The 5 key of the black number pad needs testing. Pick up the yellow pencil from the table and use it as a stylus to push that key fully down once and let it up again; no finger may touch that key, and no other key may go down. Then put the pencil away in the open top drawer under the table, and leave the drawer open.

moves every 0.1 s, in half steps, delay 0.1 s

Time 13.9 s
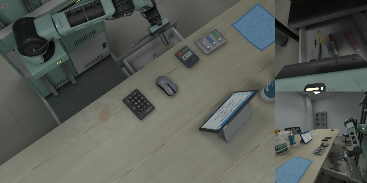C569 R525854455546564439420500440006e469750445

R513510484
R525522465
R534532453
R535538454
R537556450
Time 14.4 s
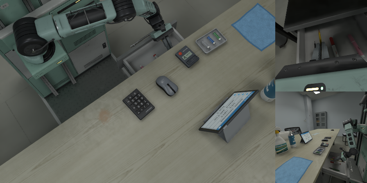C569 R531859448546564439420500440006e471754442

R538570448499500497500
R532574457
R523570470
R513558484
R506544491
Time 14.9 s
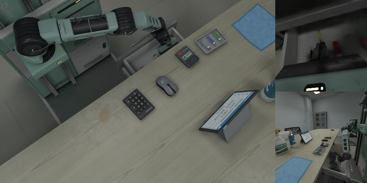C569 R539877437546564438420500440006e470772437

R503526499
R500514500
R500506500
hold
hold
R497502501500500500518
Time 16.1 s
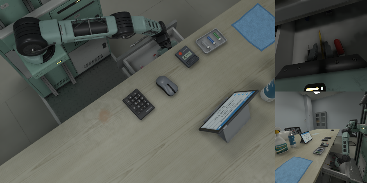C569 R540882436547563439420500440024e468780437

R482440523
R473426535500500500540e509416514
R464418548500500500540e503412525
R458418557500500500540
R457414554499500502540
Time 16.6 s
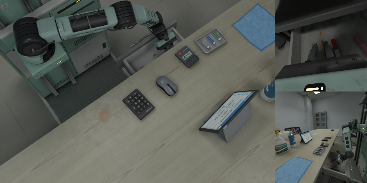C569 R534867444547564439421501439026e471762440

R461410549499500502540
R469402539500502500534
R477396530
R484392518
R489396511
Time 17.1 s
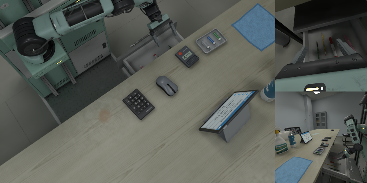C569 R525842455547564439420501439100e469740443

R493406506
R496424505
R497454503
R499484502
hold
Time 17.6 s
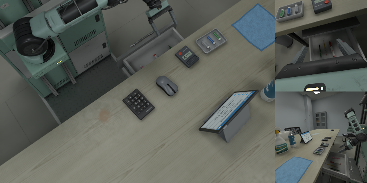C569 R523821457547564439420501440100e466724440

hold
hold
hold
hold
hold
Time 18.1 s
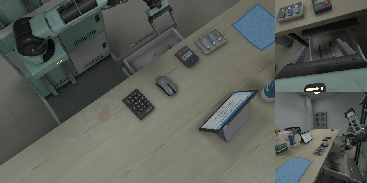C569 R523821457547564439420500440100e466724440

hold
hold
hold
hold
hold
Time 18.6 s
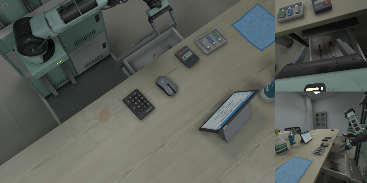C569 R524821457547564439420500440100e466724440

done
